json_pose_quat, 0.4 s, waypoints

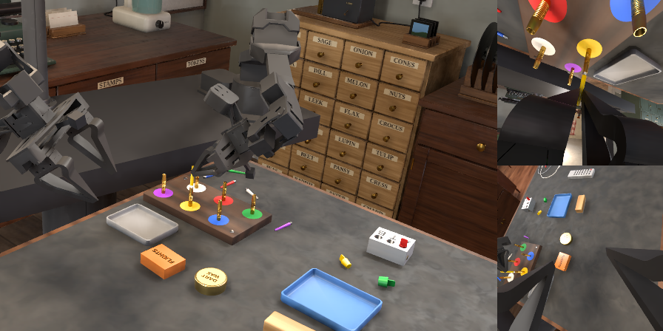R 513 -233 203, 42 49 -76, 63 -77 -15, 66. L 377 41 96, -68 -37 -64, 46 -89 2, 4. Camera 1185 -601 597, -65 63 -42, 65 75 10
{"right": {"position": [0.513, -0.233, 0.203], "rotation": [0.179, -0.893, -0.291, -0.293], "gripper": 0.066}, "left": {"position": [0.377, 0.041, 0.096], "rotation": [0.109, 0.880, 0.211, -0.412], "gripper": 0.004}}

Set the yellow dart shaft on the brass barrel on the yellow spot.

{"right": {"position": [0.512, -0.234, 0.203], "rotation": [0.179, -0.893, -0.290, -0.294]}, "left": {"rotation": [0.102, 0.884, 0.196, -0.413], "gripper": 0.019}}
